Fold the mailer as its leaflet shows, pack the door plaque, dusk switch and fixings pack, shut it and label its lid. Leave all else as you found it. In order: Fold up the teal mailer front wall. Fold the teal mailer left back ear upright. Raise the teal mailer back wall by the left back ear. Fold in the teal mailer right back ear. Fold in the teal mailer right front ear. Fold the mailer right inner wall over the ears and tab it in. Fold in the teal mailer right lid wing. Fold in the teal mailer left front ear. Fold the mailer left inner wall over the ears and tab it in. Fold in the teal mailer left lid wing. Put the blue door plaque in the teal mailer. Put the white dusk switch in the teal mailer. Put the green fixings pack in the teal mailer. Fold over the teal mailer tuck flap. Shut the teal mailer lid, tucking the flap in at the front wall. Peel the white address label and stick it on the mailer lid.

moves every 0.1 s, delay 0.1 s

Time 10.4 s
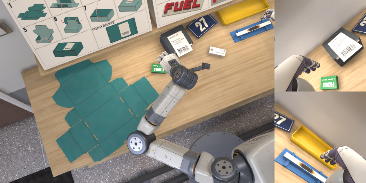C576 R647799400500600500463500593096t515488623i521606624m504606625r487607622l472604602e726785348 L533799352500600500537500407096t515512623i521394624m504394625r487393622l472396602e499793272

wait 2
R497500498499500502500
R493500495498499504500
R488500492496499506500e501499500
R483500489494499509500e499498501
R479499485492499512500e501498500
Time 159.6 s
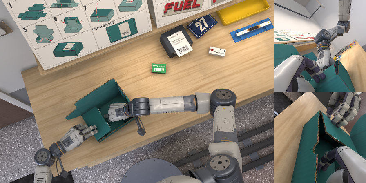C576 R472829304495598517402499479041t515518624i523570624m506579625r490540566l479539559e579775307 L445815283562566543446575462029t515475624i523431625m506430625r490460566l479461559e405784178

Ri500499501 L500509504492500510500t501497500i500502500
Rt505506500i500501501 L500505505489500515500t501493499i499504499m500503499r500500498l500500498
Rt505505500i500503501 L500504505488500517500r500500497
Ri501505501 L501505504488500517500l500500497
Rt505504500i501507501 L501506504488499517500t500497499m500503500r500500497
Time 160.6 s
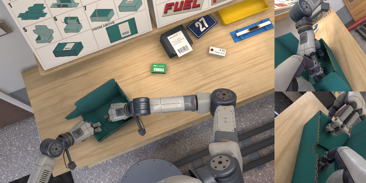C576 R472829304495598517402499478041t515519624i523571624m506579625r490540566l479539559e579774307 L446819284521597515421526445022t516470623i524432625m507432624r490459560l479460555e391769189

Rt505498501i502516502 L500505503487500518500t499501500i500501500
Rt505497501i502517502 L500505503488500517500t499502500i500500501m500499500r499499499
Rt505496501i502518502 L500505503488500517500r499500501l500501501
Rt505494501i502520501 L498503503491499513500t500502501r500501502l500501502
Rt505493501i502521501 L498502503495499507500t500504501i500500499m500500501r500502507l501502506
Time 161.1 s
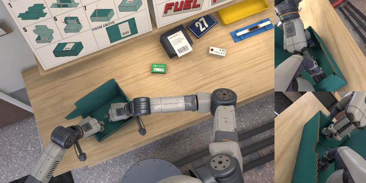C576 R473829305495598517402498478041t515520624i523572625m506579625r490540566l479539559e579774307 L447820284492600495418491443025t515471623i524431626m507431624r490458559l478459554e391767202

Rt505492501i502523501 Ll501501505
Rt504491501i502522500
Rt504490501i502523500 Lm499501501l500500501
Rt504489500i502524499 L498502502i499502500m499502500
Rt504489500
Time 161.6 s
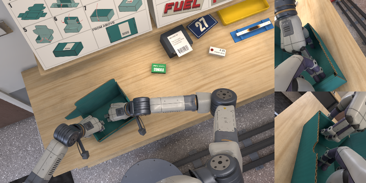C576 R472829305494598517402498478048t516518624i524584626m506579625r490540566l479539559e579774307 L446820284489599492419486443029t515475624i524431625m506430626r490460566l479461559e391766206

Rt504489500i501509499
Rt505489501i500499500 Li500502500m500503500
Ri500495501 L499501502
Ri500492501
Ri500489501 L498501502i500502500m500503499
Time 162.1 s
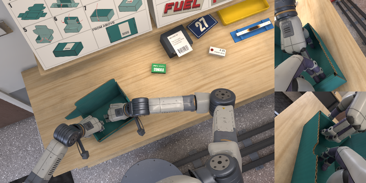C576 R472829304495598517402499478057t515515624i525595625m506579625r490540566l479539559e578775307 L446820284489599492419486443029t515475624i524431625m506431626r490460566l479461559e391766206

R506517502t505490501i500487501 L498502502500501500500
Ri499484501
R507518503i499482501 L498501502
R507518503i499480500
Ri499479500
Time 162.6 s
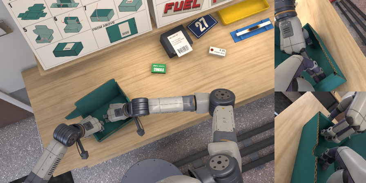C576 R471829304494598517402498478056t515513624i524590625m506579625r490540566l479539559e578775307 L446820284489599492419486444028t515475624i524432626m506431626r490460566l479461559e391766206

Rt505493501i499479499 Lm500503499
Ri499480498 Lt500496500m500502499
Rt505494501i499481498 Lm500501499
Rt505494501i500485498 Li500501500
Rt505493501i500493499 Lt500496500m500501500
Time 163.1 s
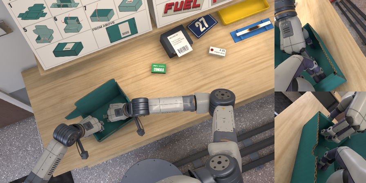C576 R471829304495598517402499479045t515514624i523570624m506579625r490540566l479539559e578775307 L446820284489599492419486444025t515472624i524432626m506431625r490460566l479461559e391766206

Ri501499500 Lm500501500
Ri501503501 Lt500497500
Ri501505501 Lt500497500
Ri501507501 Lt500497500
Ri501509502 Lt500497500
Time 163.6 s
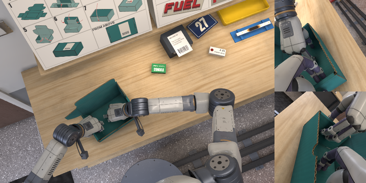C576 R471829304496598518402500479043t515515625i523568624m506579625r490540566l479539559e578775308 L446820284489599492419486444021t515467624i524431626m506431626r490460566l479461559e391766206

Ri501511502 Lt500497500
Rt505490501i501513502 Lt501491497i499507498m500506498r500499499l500500499
Ri501515502 Lt503478491i498514496m499513495r500500498l500500498
Rt504489500i501517501 L499502503t505466483i497521493m499519492r500500497l501500497
R505518502t504488500i501518501 Lr500500497
Ri501518501 Lt504467483r500500497l501499497
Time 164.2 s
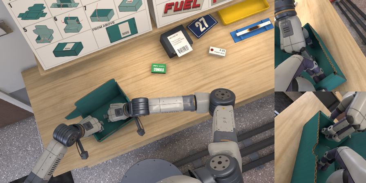C576 R472829304496598518402500479043t515517625i523572624m506579625r490540566l479539559e578775308 L446820284489599492419486444015t515464624i524434625m506433625r490460564l479461558e391766206

Rt504488500i501517501 Li498516494r500500497
Rt504487500i502516501 L499501503500500499500r500500497l500500498
Ri502517501 L499501503502500497500i498515495r500499497l500500498
L499500502504500494500
Rt504488500i502517501 L501499503505500492500t504470484i499511496m500509496r500499498l500499498
